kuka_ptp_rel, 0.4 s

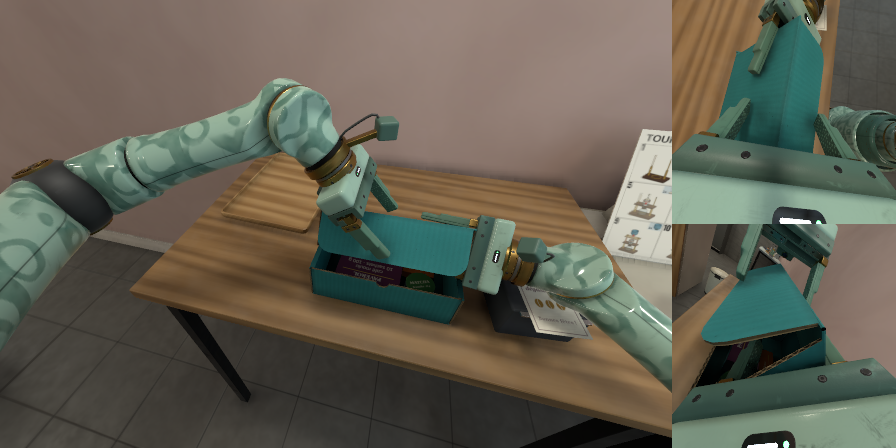R joints 55 41 -50 101 -66 42 -126, 550 -46 132, 21 97 -8, 66 -8 74, 64. L joints 95 35 -72 105 -107 80 -49, 523 21 170, 8 -62 -78, -99 2 -12, 90. Torso joints 216. Base. Head 14 42. Camera 202 20 456, 72 18 -67, 24 -97 0

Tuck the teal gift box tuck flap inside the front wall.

R: PTP_REL {A1 0.01, A2 0.02, A3 -0.02, A4 0.07, A5 -0.03, A6 -0.06, A7 0.07}
R: GRIP(61.7)
L: PTP_REL {A1 1.55, A2 -3.37, A3 0.04, A4 -9.46, A5 8.51, A6 8.40, A7 -4.21}
L: GRIP(89.5)
